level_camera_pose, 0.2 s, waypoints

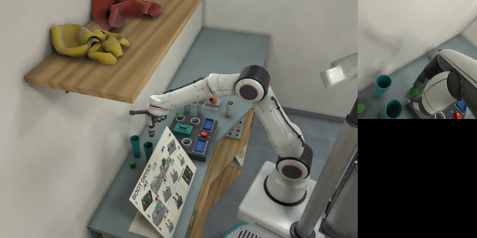R -158 1079 1119, -11 99 -2, -10 1 99, 9, tips 21 45 176, 22 87 178, 10 64 89, -14 61 80, -31 59 72. Base. Camera 1283, -1 67 74, 100 2 0
R460770530489599498490501599009t500500500i500500500m500500500r500500500l500500500 B500500500

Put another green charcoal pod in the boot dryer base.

R471773538489599499491500600000t503519495i502483495m500501499l501500500
